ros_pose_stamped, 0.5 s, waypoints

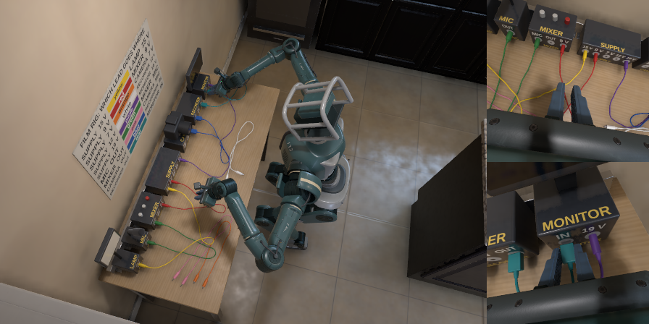R 593 -315 831, 70 -2 -71, -3 -100 0, 21. L 441 329 985, 61 -1 -79, 0 -100 1, 12. Base. Camera 138 848 2429, 10 -44 -89, -97 -25 2
right_pose: {position: {x: 0.5927, y: -0.3148, z: 0.8308}, orientation: {x: 0.924, y: -0.015, z: 0.381, w: 0.007}}
right_gripper: {position: 0.0208}
left_pose: {position: {x: 0.4407, y: 0.3290, z: 0.9850}, orientation: {x: 0.947, y: 0.000, z: 0.322, w: 0.003}}
left_gripper: {position: 0.0118}
base: {forward: 0.0000, left: 0.0000, turn_left: 0.000}

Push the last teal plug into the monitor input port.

right_pose: {position: {x: 0.6062, y: -0.3154, z: 0.8324}, orientation: {x: 0.919, y: -0.014, z: 0.395, w: 0.008}}
right_gripper: {position: 0.0000}
left_pose: {position: {x: 0.4412, y: 0.3290, z: 0.9846}, orientation: {x: 0.947, y: 0.001, z: 0.321, w: 0.003}}
base: {forward: 0.0001, left: 0.0000, turn_left: 0.000}
